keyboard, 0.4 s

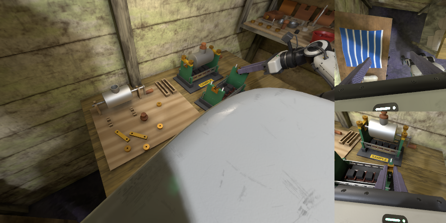R 371 394 596, -51 64 57, 75 0 67, 19. L -561 235 -88, 0 100 0, 69 0 72, 128. Base. Head -46 50. Camera 530, 0 77 64, 100 0 0

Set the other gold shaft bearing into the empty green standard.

R> f6 x10
